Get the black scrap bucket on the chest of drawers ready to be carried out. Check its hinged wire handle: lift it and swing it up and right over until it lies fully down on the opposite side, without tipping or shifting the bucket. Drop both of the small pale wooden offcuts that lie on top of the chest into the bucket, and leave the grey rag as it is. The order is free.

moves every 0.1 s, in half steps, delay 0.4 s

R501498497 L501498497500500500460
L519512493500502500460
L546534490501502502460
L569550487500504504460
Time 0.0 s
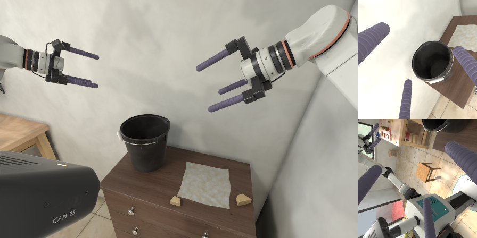C530 R522540359427557538563533571116e585557253 L422545405577537553541535416116e324592327

L581556484500506504479
L585562482500506504500
L585564482500506504500
L583562483501506502500
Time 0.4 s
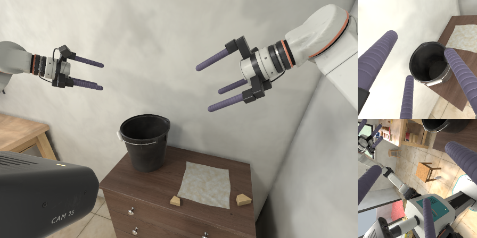C530 R522540359427557538563533571116e584557253 L431552404577539551539535415072e324593328

L583562483501506502500
L583564483500506504500
L583562483500506504500
L585562482499506503500
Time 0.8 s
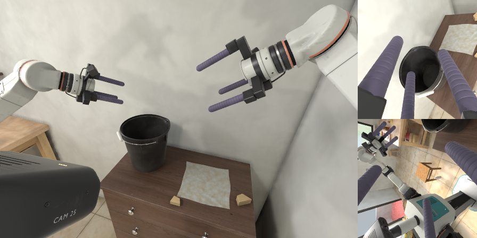C530 R522540359427557538563533571116e584557253 L450566401578541548534536413068e327592331

L585562482501506502500
L583562483502506504500
L581562484500506504500
L583562483499506503500
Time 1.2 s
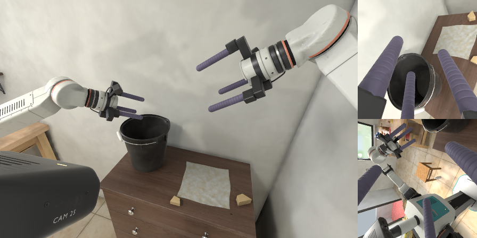C530 R522540359427557538563533571116e585557253 L469580398578544544529537412068e333587337

L583562483501506502500
L582562486502506504500
L582562486502506504500
L581562484501504502500e572492546
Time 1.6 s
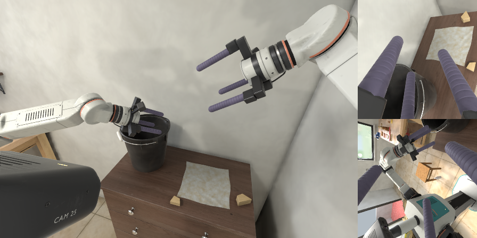C530 R522540359427557538563533571116e584557253 L487594395579546540524537410068e343582345

L581562484501504502500e577498546
L582560486502506504500e582500543
L582562486502506504500
L582560486501504502500
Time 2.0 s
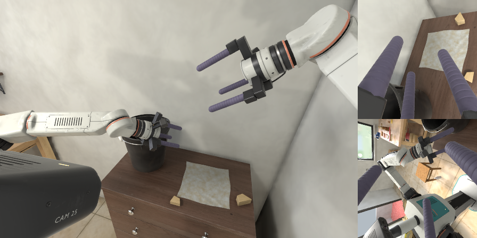C530 R522540359427557538563533571116e585557253 L504607392579548537519538410068e354578352

L580560487501504502500
L580560487502506504500
L580560487502506504500
L582562486501506502500
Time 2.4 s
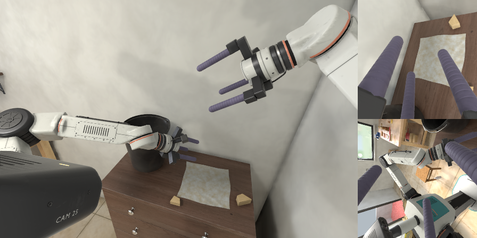C530 R522540359427557538563533571116e584557253 L522622389579550534514539409068e372578361

L580560487501504502500
L578560488502504504500
L580560487502506504500
L581560489501506502500
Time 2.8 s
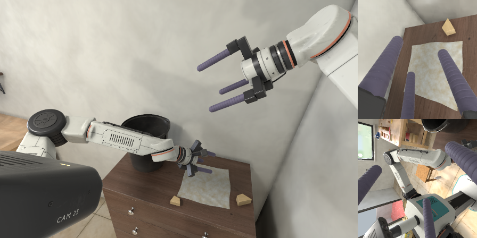C530 R523540359427557538563533571116e585557253 L543638385579553530508540409068e396584369

L579560489501504502500
L579562489502504504500
L579560489502504504500
L575554489503504501500
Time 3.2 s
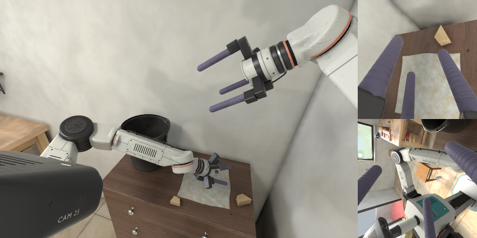C530 R523540359427557538562533571116e584557253 L560650382579555527503540408068e412589371

L564548490503504501500
L541530494
L513508500500500500500
R492498497 L497496504
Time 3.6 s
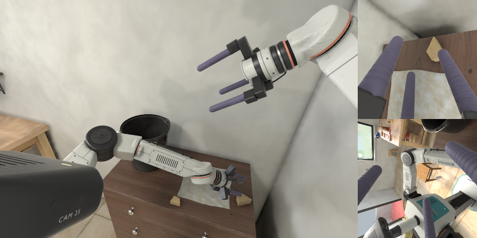C530 R523540359427557538562533571116e584556253 L578664379578557524499540408068e431598369

hold
hold
hold
hold
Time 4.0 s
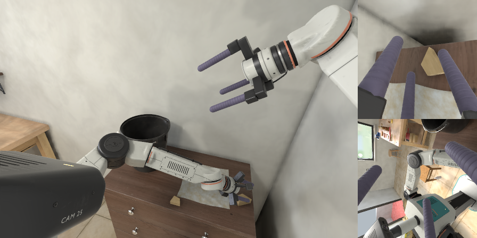C530 R522540359427557538562534571116e584556253 L586670378578558523497541409068e442603366

L496496497
hold
hold
hold
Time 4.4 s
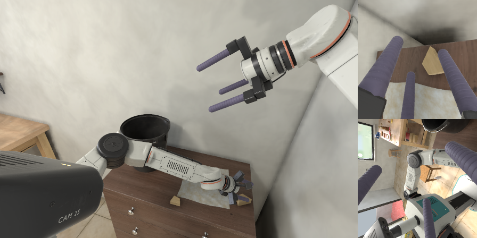C530 R522540359427557538562534571116e584556253 L586670379578558523497541409068e442603366

hold
L500516500
L505534502
L508546503500498500500
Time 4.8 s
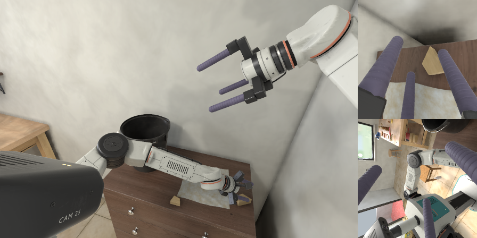C530 R522540359427557538562534571116e584556253 L585670378578558523497541409068e441603366

L509550505500496500500
L506544504
L504530503502498499460
L501516502502498499460
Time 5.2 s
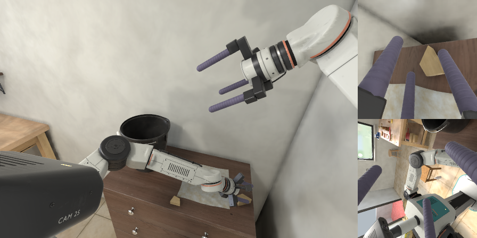C530 R522540359427557538562533571116e584556253 L587677379578558524497541409068e444608365

L499506498500500500460
L496500497500500500460
L496498497500500500490
L496498497499500498490
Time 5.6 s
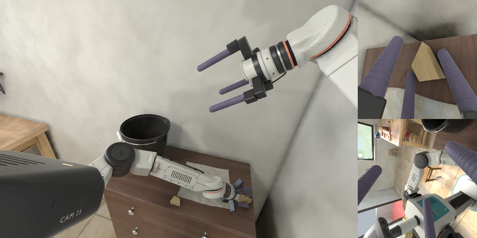C530 R522540359427557538562534571116e584556253 L589684380578558525499541409058e446614365

L497496499500500500490
L497498499500500500500
hold
hold
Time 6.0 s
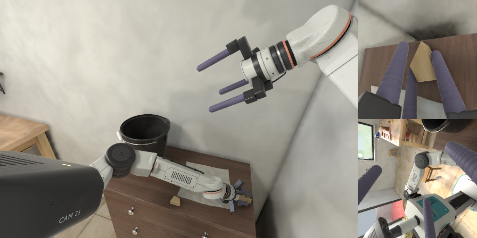C530 R522540358427557538562533571116e584556253 L589685380578557525499541409045e446615365

hold
hold
L496498495
hold
hold
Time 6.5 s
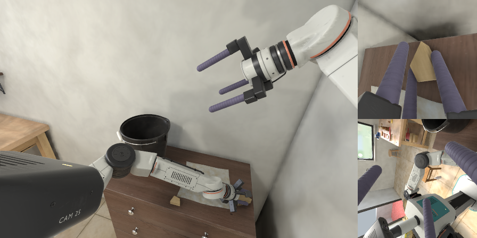C530 R522540359427557538562534571116e584556253 L589685380578558525499541409045e446614365

hold
L471474514500502500500
L445448528500504500500
L427434537500506500500
L422430536500506500500
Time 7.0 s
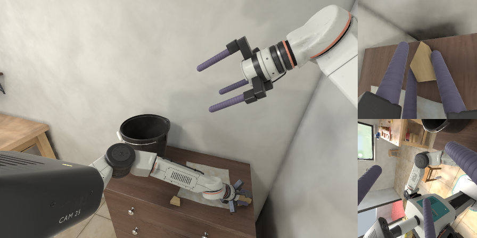C530 R522540359427557538562534571116e584556253 L589685380578558525499541409044e446614365

L423428538500506500500
L425428537498506501500e432438505
L426428535498506501500
L424426536500506500500
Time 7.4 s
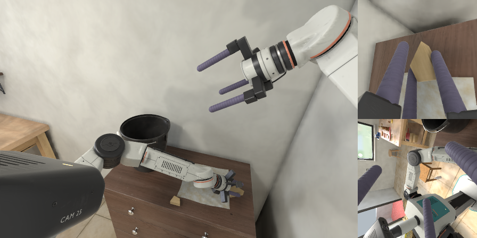C530 R522540359427557538562534571116e584556253 L575672388579557523496541409045e432603370

L424426536500506500500
L422428536500508500500
L422428536500508500500
L422428536500506500500
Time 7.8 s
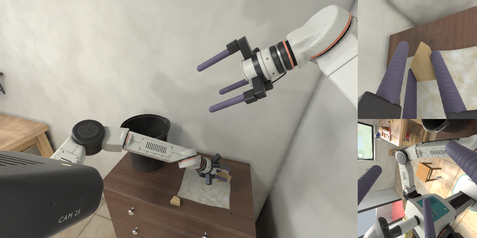C530 R523540358427557538562534571116e585557253 L559657396580557519492541409045e415590371

L423428534498506501500
L423426534500506500500
L424426536500506500500
L422428536500506500500
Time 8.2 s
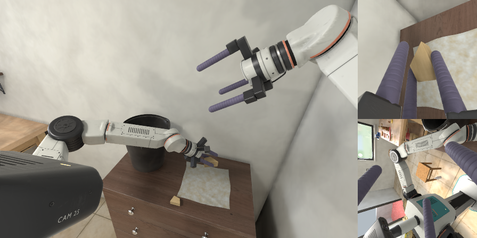C530 R522540359427557538562534571116e584557253 L545644404580557516489541410045e401590371

L419432536500508500500
L418434536500508500500
L417436539500506500500
L415438540500506500500
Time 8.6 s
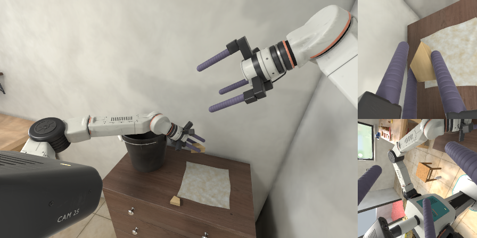C530 R522540358427557538562534571116e585557252 L527626413581558512484541410045e383592370

L412446539500506500500
L409454541500506500500
L405468542500506500500
L404484545498506501500
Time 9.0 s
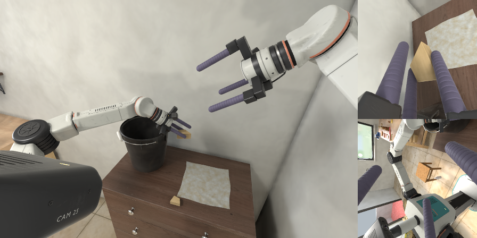C530 R522540359427557538562534571116e585557252 L511615421581558509480541411045e375593368

L406508544498506501500
L409528542500506500500
L419550540500506500500
L429562538500506500500
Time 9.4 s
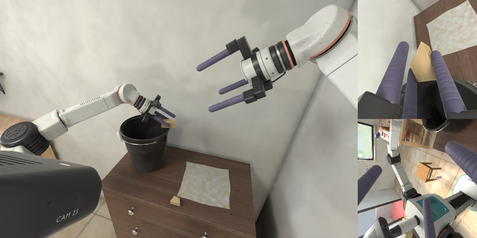C530 R522540359427557538562533571116e585557253 L488606432582557504476541412045e365595365

L443566529500504500500
L457558520500504500523
L476532509
L494508501
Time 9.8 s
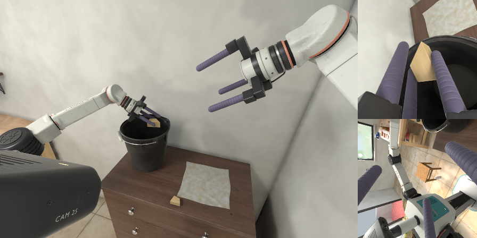C530 R522540359427557538563533571116e585557253 L470617441582557500472541413045e359601364

L501498497
hold
hold
hold
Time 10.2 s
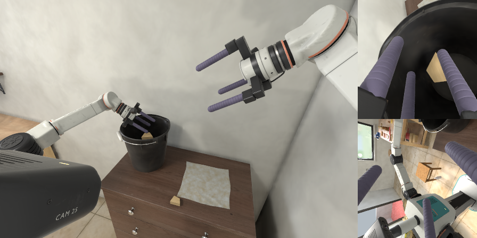C530 R522540359427557538563533571116e585557252 L464625444582557499470541414068e358605364

hold
hold
L503496496
hold
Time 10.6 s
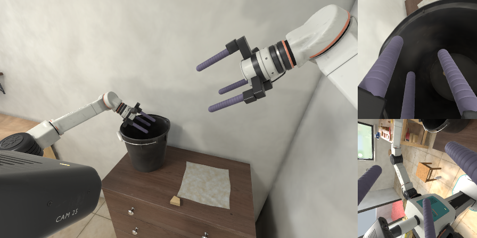C530 R522540359427557538562533571116e585557253 L465625444582557499470541414068e358605364

hold
hold
L512476474e498484496
L525456449500502500500
L531448426501504502500
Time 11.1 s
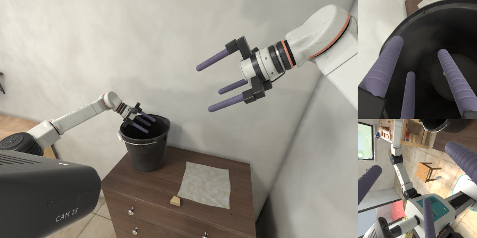C530 R522540359427557538562533571116e585557253 L465625444582557499470541414068e358605364

L535456415501506502500
L535466409500506500500
L533482405500506500500
L534496402500506500500
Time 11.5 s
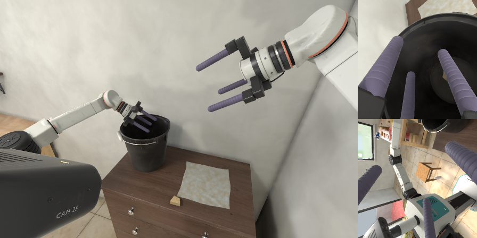C530 R522540359427557538562534571116e585556252 L468620440582557498470541414068e357602363

L534508402500506500500
L533522405500506500500
L535532409498506501500
L533546416498506501500
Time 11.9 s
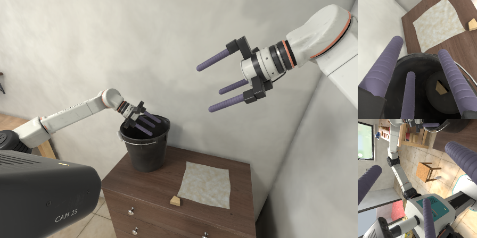C530 R522540359427557538562534571116e585557253 L476613417581558495466541415068e350599358

L532558423499506498500
L532568432499506498500
L530574442500506500500
L529582449500506500500
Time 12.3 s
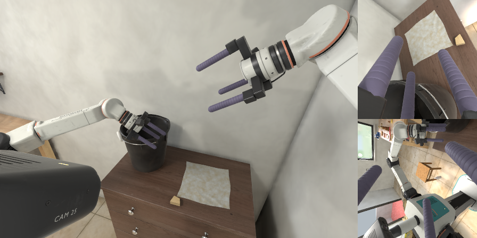C530 R522540359427557538562533571116e585556253 L484619397581558492463541417068e347601356

L531586457500506500500
L529590467499506498500
L528592474499506498500
L524594480500504500500
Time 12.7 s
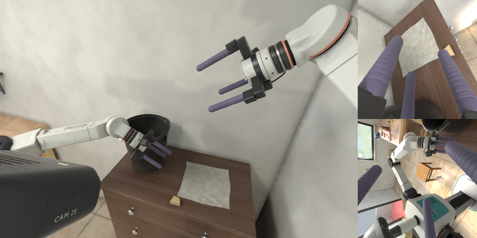C530 R522540359427557538562533571116e585556253 L490633385581558489460541418068e347604357

L522592485502504499500
L520584491502504499500
L515568495500504500500
L509538496
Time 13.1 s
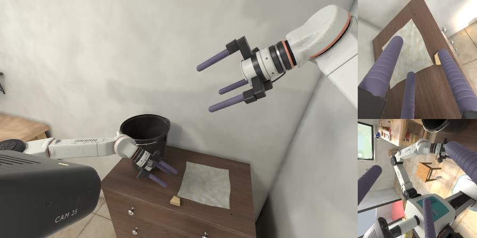C530 R522540359427557538562533571116e585556253 L497653377580558485456541420068e351611361

hold
hold
hold
hold
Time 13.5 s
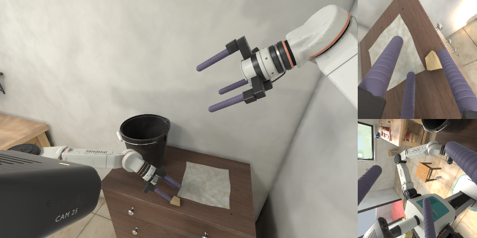C530 R522540359427557538562533571116e585556253 L502673375580558482453541422068e357619365

hold
L498500501
hold
hold
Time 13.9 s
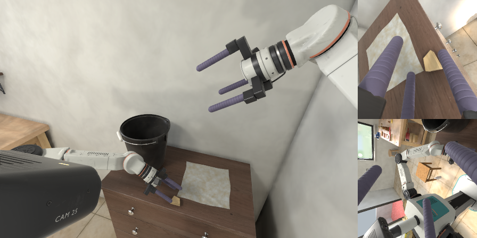C530 R522540358427557538562533571116e585557252 L502673375580557482453541422068e357619365

hold
L503512496500502500500
L509528496500506500500
L513540494500508500500
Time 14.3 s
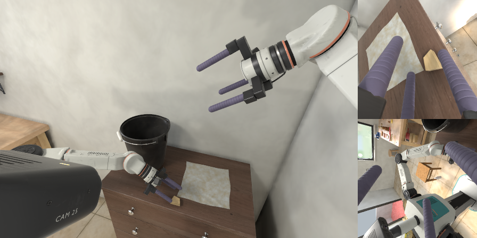C530 R522540359427557538562534571116e585557253 L502673376580558482453541421068e357619365

L514542496500508500500
L513536494502506499500
L508526494502504499460
L503514496500502500460
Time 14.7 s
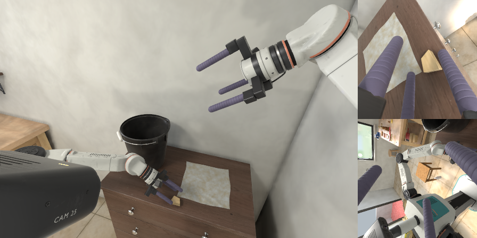C530 R522540359427557538563533571116e585556253 L504679375579558479450541423068e359622366

L499504498500502500460
L499500498500500500460
L499500498500500500490
L499500498500500500490
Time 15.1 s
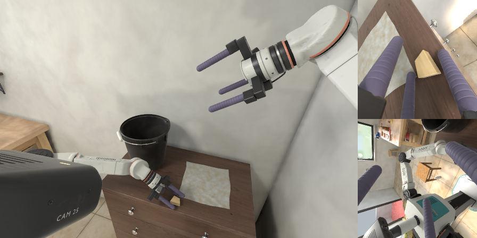C530 R522540359427557538562533571116e585556253 L506685374578557477448541425049e363626368

L499500498500500500490
hold
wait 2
L494466505496490502500
L487430515492482502500e480450494
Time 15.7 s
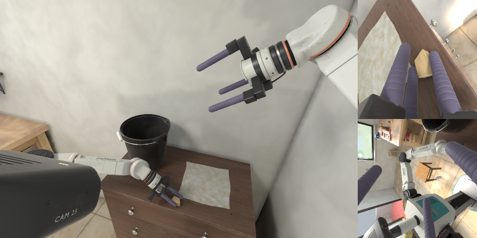C530 R522540359427557538562533571116e585557253 L506685374578557476448541425038e363627368

L481406520490476502500e480438490
L479398521488474503500
L478398524488474503500
L478400528490476502500
L477402531489474501500
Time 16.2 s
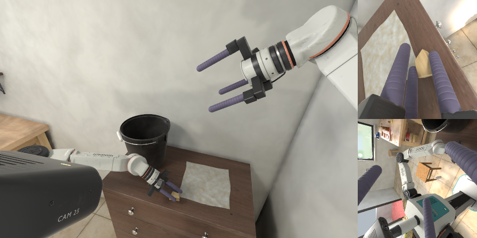C530 R522541359427557538562534571116e584557253 L504673378580557483457536418038e359618366

L475404532487474501500
L472404535489474501500
L469404539489474501500
L467408542488474499500
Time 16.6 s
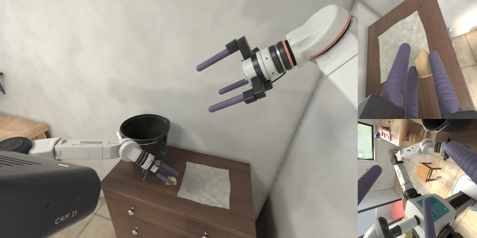C530 R522540359427557538562533571116e585557253 L499651384581558494474528408038e353606361

L465414547488474499500
L459420554488474499500
L456424561490474498500
L452434567490474498500
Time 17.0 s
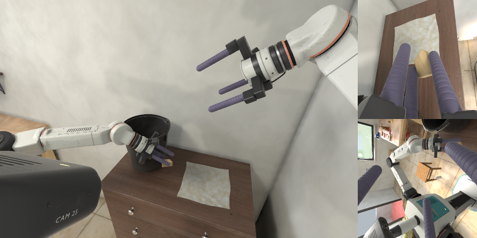C530 R522540359427557538562534571116e585557253 L493633392581558504490520403037e349599357

L448446573489474496500
L444464579489474496500
L440480583489472496500
L439498586489472496500
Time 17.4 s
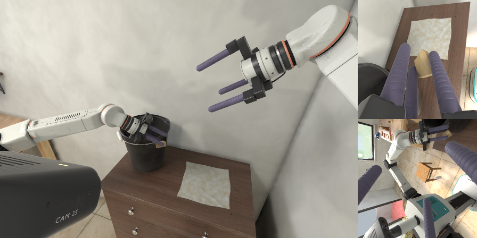C530 R522540359427557538562534571116e585557253 L484616405580558515510512401037e346594353

L441512587491474495500
L445524585491474495500
L447532580491472495500
L455532570493476494500
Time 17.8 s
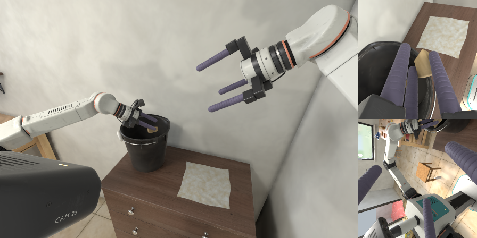C530 R522540359427557538563533571116e585557253 L470610425577558527533501405038e343593351

L465522556496482495540
L479510530496490497540
L494502507499496498540
L501498497502498499540
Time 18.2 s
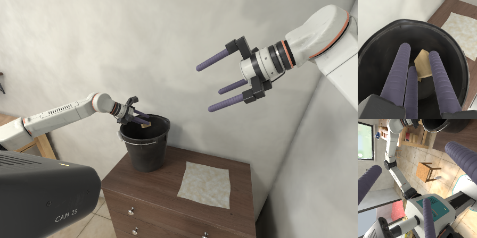C530 R522540359427557538563533571116e585557253 L459616444573557537550493414038e343596351

L502496495501498502532
L500496496501500502500
hold
hold
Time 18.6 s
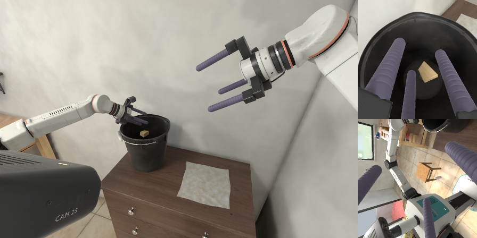C530 R522540359427557538562533571116e585557253 L456618448572556540554491416078e343597352

hold
hold
hold
hold
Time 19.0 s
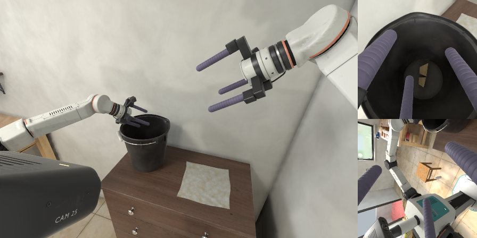C530 R522540359427557538562533571116e585557253 L456618448572557540554491416091e343596352

hold
L500498496
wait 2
L501496497
hold
L486488489496498497500
L460470477491492495500
L436456466486488493500
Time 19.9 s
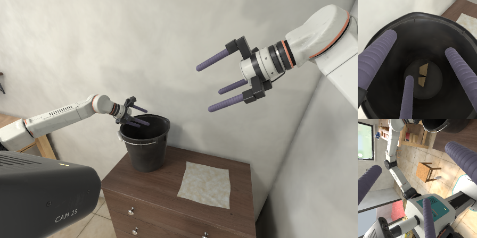C530 R522540359427557538562533571116e585557253 L457618448572557540554491416091e343596352

L420454456483486492500
L412464453483486492500
L408480450481486491500
L416510453481486491500
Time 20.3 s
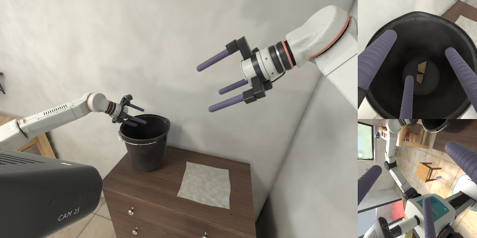C530 R522541359427557538562534571116e585557253 L451614445572557541557486419091e340596349

L431546457482486491500
L453570465482488491500
L478574477485490492500
L499554487489492496500
